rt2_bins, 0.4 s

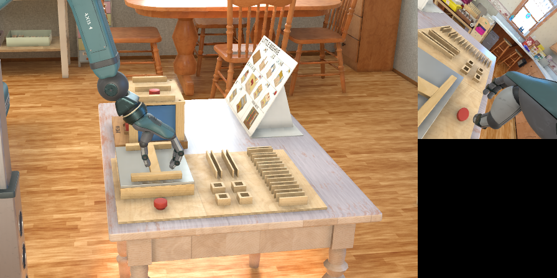R -9 -481 142, 0 1 -100, -17 -98 -1, 48, tips 15 15 124, 24 78 125, 7 78 125. Base. Camera -1505 -318 804, 91 -18 -37, -18 -98 2

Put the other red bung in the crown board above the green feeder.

0 127 128 76 128 128 128 128 128 128 128 128 128 128 128 128 128 128 128 128
